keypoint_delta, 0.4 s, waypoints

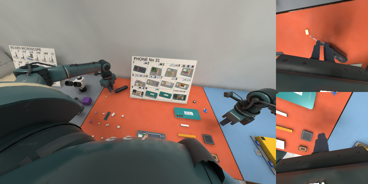R 447 464 213, 0 100 1, 91 -1 42, 0. L -208 513 505, 0 100 1, 51 -1 86, 12. Base. Head 28 47. Camera 559, 0 73 68, 100 0 0

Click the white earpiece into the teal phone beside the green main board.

R500500500 L583494378509499487497499510 B500500500
